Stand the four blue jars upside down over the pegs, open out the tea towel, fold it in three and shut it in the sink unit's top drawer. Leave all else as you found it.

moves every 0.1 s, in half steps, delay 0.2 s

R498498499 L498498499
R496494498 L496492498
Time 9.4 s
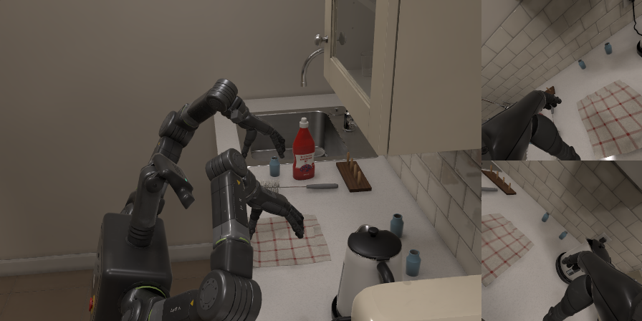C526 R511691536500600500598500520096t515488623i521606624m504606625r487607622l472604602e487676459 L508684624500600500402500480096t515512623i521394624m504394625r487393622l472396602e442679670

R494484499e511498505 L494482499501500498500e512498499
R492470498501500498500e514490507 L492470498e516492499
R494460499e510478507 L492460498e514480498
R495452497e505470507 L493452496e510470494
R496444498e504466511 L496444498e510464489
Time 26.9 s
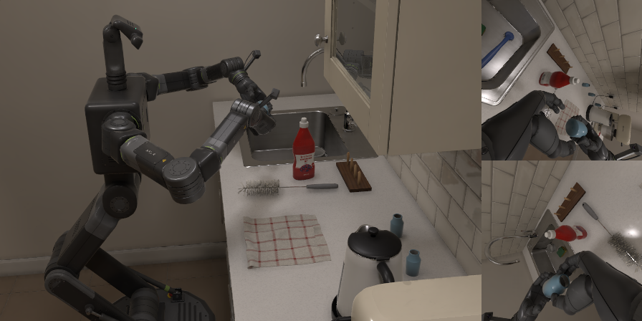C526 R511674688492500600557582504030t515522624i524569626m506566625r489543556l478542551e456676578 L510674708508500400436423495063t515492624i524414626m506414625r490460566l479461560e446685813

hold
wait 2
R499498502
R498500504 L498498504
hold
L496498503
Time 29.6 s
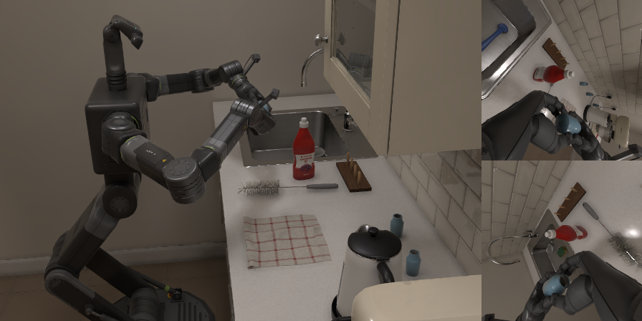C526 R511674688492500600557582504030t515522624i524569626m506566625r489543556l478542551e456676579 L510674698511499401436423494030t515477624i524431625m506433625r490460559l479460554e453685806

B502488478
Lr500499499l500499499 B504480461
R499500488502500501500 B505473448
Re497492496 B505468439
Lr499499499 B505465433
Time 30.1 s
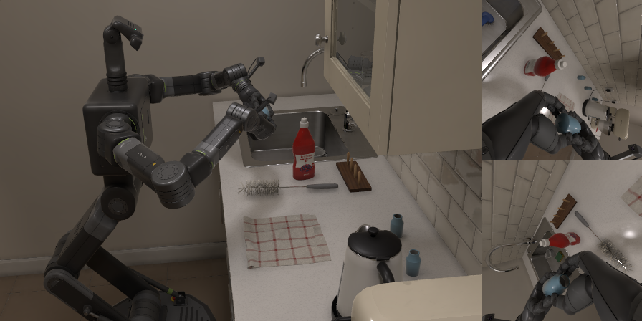C526 R512674674501501600558582499030t515522624i524569626m506566625r489543556l478542551e450676570 L511674683502498400436423500030t515477624i524431625m506433625r490459557l478459552e461685798

B505465431
B505466433
B505469441
B504475452
B503481463
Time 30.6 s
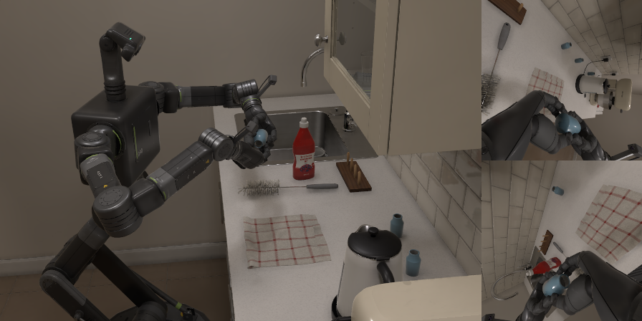C526 R505674625526500597555582486030t515522624i524569626m506566625r489543556l478542551e420675541 L507674634477499403438423515030t515477624i524431625m506433625r490458556l478458551e487685760

R500496509 B502489479
hold
hold
hold
hold
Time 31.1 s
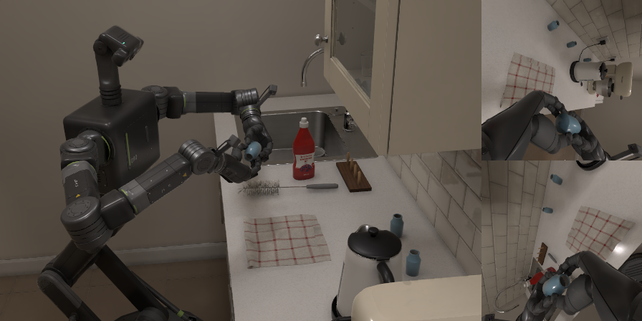C526 R500674608534500594554582480030t515522624i524569626m506566625r489543556l478542551e404675531 L503674617468499405439423521030t515477624i524431625m506433625r490458556l478458551e496685740

hold
hold
hold
hold
hold
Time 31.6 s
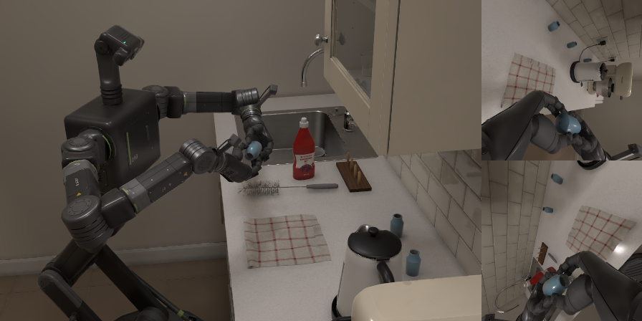C526 R500674608534500594554582480030t515522624i524569626m506566625r489543556l478542551e404675531 L503674617468499405439423521030t515477624i524431625m506433625r490458556l478458551e496685740

Rt501506499i500496499m500498499
Rt500501500i500499500m500499500
Rt500499500i500501500m500501500
Rt500498500i500502500m500502500
Rt500498500i500502500m500502500
Rt500497500i500503500m500503500
Rt500493500i500508500m500510500r500499502l500499501
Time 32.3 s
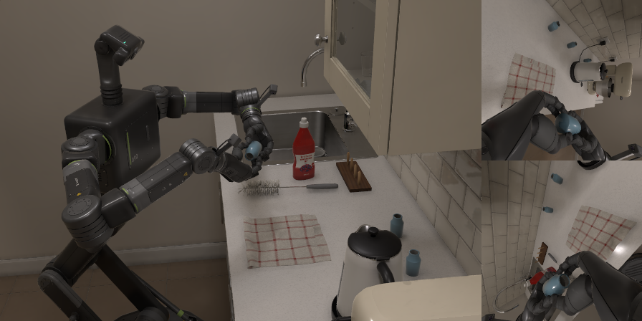C526 R500674609534500594554582480034t515520624i524571626m506568625r489543556l478542551e404675531 L503674617468499405439423521030t515477624i524431625m506433625r490458556l478458551e496685740

Rt500488500i500513500m500515500r500498506l501498505
Rt500489500i500512499m500514500r500499504l500498504
Rt500494500r501497504l501498504
Ri500503500r501498504l501499504
hold
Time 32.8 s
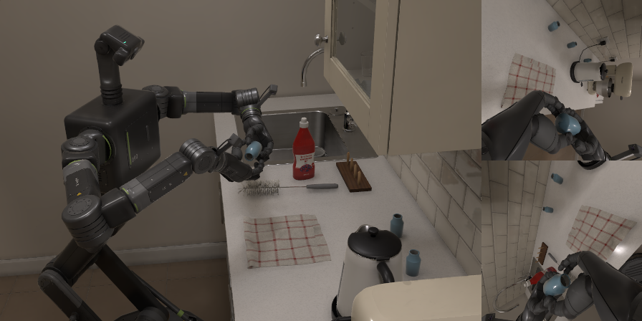C526 R500674609534500594554582481061t515508624i524584625m506584625r490542560l478540555e404675531 L503674617468499405439423521030t515477624i524431626m506433625r490458556l478458551e496685740

Rr500500502l500501503
Rr500500502l500500502
hold
Rr500501501
R495498493r499501501
R489498474
R482498457 L502490514
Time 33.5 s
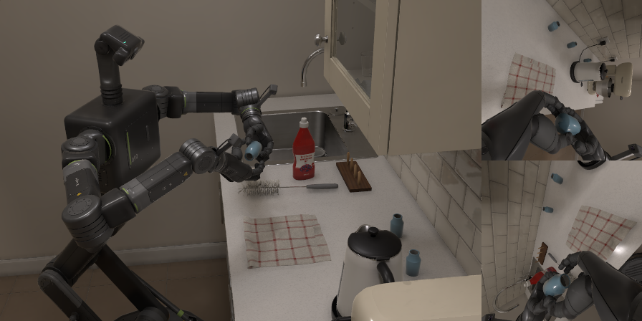C526 R500674609534500594554582480064t515507624i524586626m506586625r491540565l479539560e404675531 L503674617468499405439423521030t515477624i524431626m506433625r490458556l478458551e496685740

R479498449 L510478539
R481498454 L518458552504502497500
R484498465 L526434549508504493500
R490498479 L535432545515506488500
R496498491 L546460550524508483500
